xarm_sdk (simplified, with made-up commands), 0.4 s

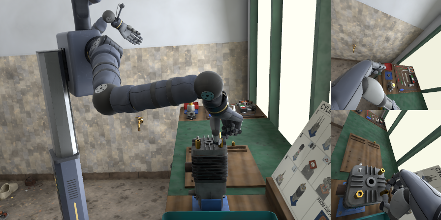R 241 -706 245, -1 0 -100, 90 43 0, 2, tips 18 34 106, 18 58 108, 7 44 67, -9 40 59, -21 40 54. L 479 371 555, 64 -54 -54, -44 -84 32, 96, tips 15 12 123, 21 -106 124, 4 -106 125, -13 -107 122, -28 -104 102. Base. Camera -273 -1347 576, 45 86 -26, 88 -48 -7
right.set_servo_cartesian([240.7, -705.6, 245.0, -179.7, -0.3, 115.4])
right.set_gripper_position(16)
right.move_thumb(17.7, 34.0, 105.8)
right.move_index(18.4, 57.6, 107.9)
right.move_middle(6.6, 43.9, 66.7)
right.move_ring(-9.5, 40.2, 59.3)
right.move_little(-21.1, 39.6, 54.0)
left.set_servo_cartesian([478.7, 370.6, 554.7, 149.8, -50.9, -3.5])
left.set_gripper_position(850)
left.move_thumb(15.0, 12.0, 123.1)
left.move_index(21.1, -105.6, 124.2)
left.move_middle(3.9, -106.2, 125.3)
left.move_ring(-12.6, -106.9, 121.5)
left.move_little(-28.2, -104.4, 102.2)
base.move(0.0, 0.0, 0.0)

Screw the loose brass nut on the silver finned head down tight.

right.set_servo_cartesian([238.4, -705.7, 243.9, -179.8, 0.0, 64.4])
right.set_gripper_position(0)
right.move_thumb(18.4, 41.8, 102.1)
right.move_index(20.3, 49.0, 102.7)
right.move_middle(6.6, 44.4, 63.7)
right.move_ring(-10.0, 41.6, 56.5)
right.move_little(-21.2, 41.1, 51.0)
left.set_servo_cartesian([479.0, 370.6, 554.6, 149.7, -50.9, -3.5])
